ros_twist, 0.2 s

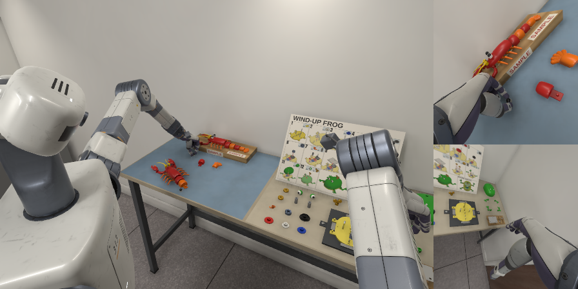R 633 -129 289, 0 0 -100, 100 0 0, 96, tips 15 -12 123, 21 106 124, 4 106 125, -13 107 122, -28 104 102. L 418 756 16, 0 0 -100, -89 -46 0, 2, tips 15 -36 125, 15 -61 126, 7 -44 74, -10 -40 66, -22 -39 59. Base. Camera 228 -386 685, 24 85 -48, 96 -29 -3

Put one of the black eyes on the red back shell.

right_twist: {linear: {x: 0.000, y: 0.000, z: 0.000}, angular: {x: 0.00, y: 0.00, z: 0.00}}
right_gripper: {position: 0.096}
right_thumb: {thumb_x: 0.000, thumb_y: 0.000, thumb_z: 0.000}
right_index: {index_x: 0.000, index_y: 0.000, index_z: 0.000}
right_middle: {middle_x: 0.000, middle_y: 0.000, middle_z: 0.000}
right_ring: {ring_x: 0.000, ring_y: 0.000, ring_z: 0.000}
right_little: {little_x: 0.000, little_y: 0.000, little_z: 0.000}
left_twist: {linear: {x: 0.000, y: 0.000, z: 0.000}, angular: {x: 0.00, y: 0.00, z: 0.00}}
left_gripper: {position: 0.000}
left_thumb: {thumb_x: 0.005, thumb_y: -0.006, thumb_z: -0.004}
left_index: {index_x: 0.006, index_y: 0.004, index_z: -0.004}
left_middle: {middle_x: 0.000, middle_y: 0.000, middle_z: 0.000}
left_ring: {ring_x: 0.000, ring_y: 0.000, ring_z: 0.000}
left_little: {little_x: 0.000, little_y: 0.000, little_z: 0.000}
cmd_vel: {linear: {x: 0.000, y: 0.000}, angular: {z: 0.00}}
